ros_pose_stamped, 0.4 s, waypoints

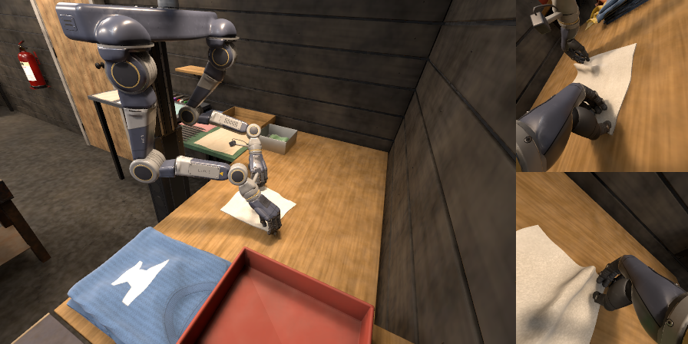R 457 -67 818, 5 1 -100, 100 3 5, 17, tips 16 31 124, 21 62 125, 4 63 125, -13 63 122, -27 65 110. L 283 137 817, 3 -3 -100, -63 78 -4, 22, tips 15 -28 124, 21 -66 126, 4 -65 125, -13 -66 121, -28 -68 110. Base. Camera 674 -651 1469, -36 75 -55, 89 46 5
right_pose: {position: {x: 0.4566, y: -0.0674, z: 0.8178}, orientation: {x: 0.698, y: 0.716, z: 0.021, w: 0.016}}
right_gripper: {position: 0.0167}
right_thumb: {thumb_x: 0.0156, thumb_y: 0.0308, thumb_z: 0.1242}
right_index: {index_x: 0.0211, index_y: 0.0624, index_z: 0.1252}
right_middle: {middle_x: 0.0040, middle_y: 0.0626, middle_z: 0.1247}
right_ring: {ring_x: -0.0127, ring_y: 0.0628, ring_z: 0.1220}
right_little: {little_x: -0.0274, little_y: 0.0652, little_z: 0.1096}
left_pose: {position: {x: 0.2829, y: 0.1365, z: 0.8174}, orientation: {x: -0.335, y: 0.942, z: -0.017, w: 0.009}}
left_gripper: {position: 0.0222}
left_thumb: {thumb_x: 0.0147, thumb_y: -0.0284, thumb_z: 0.1243}
left_index: {index_x: 0.0212, index_y: -0.0657, index_z: 0.1255}
left_middle: {middle_x: 0.0043, middle_y: -0.0655, middle_z: 0.1251}
left_ring: {ring_x: -0.0127, ring_y: -0.0660, ring_z: 0.1214}
left_little: {little_x: -0.0279, little_y: -0.0682, little_z: 0.1095}
base: {forward: 0.0000, left: 0.0000, turn_left: 0.000}

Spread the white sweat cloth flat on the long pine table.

right_pose: {position: {x: 0.4577, y: -0.0702, z: 0.8163}, orientation: {x: 0.712, y: 0.702, z: 0.016, w: 0.018}}
right_gripper: {position: 0.0061}
right_thumb: {thumb_x: 0.0156, thumb_y: 0.0392, thumb_z: 0.1222}
right_index: {index_x: 0.0211, index_y: 0.0589, index_z: 0.1242}
right_middle: {middle_x: 0.0040, middle_y: 0.0622, middle_z: 0.1250}
right_ring: {ring_x: -0.0127, ring_y: 0.0582, ring_z: 0.1220}
right_little: {little_x: -0.0275, little_y: 0.0602, little_z: 0.1096}
left_pose: {position: {x: 0.2726, y: 0.1382, z: 0.8162}, orientation: {x: -0.375, y: 0.927, z: -0.017, w: 0.010}}
left_gripper: {position: 0.0243}
left_thumb: {thumb_x: 0.0157, thumb_y: -0.0269, thumb_z: 0.1245}
left_index: {index_x: 0.0207, index_y: -0.0650, index_z: 0.1255}
left_middle: {middle_x: 0.0044, middle_y: -0.0649, middle_z: 0.1254}
left_ring: {ring_x: -0.0127, ring_y: -0.0661, ring_z: 0.1213}
left_little: {little_x: -0.0279, little_y: -0.0678, little_z: 0.1095}
base: {forward: 0.0000, left: -0.0001, turn_left: 0.000}
